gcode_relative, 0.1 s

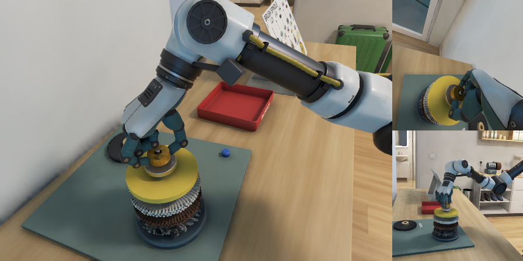R 573 -355 953, -1 -1 -100, 85 53 -1, 19, tips 17 22 106, 17 70 107, 7 44 69, -9 40 61, -21 40 55. Base. Camera 484 -57 1250, 6 -78 -62, -100 -2 -6

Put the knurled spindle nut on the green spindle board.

G91 G1 X0.4 Y0.3 Z1.2 A-0.2 B0.2 C9.4 S4.7
M100 (thumb) 0.2 3.3 -1.7
M100 (index) 0.9 -3.0 0.0
M100 (middle) 0.0 0.0 -1.1
M100 (little) -0.8 0.6 -1.4
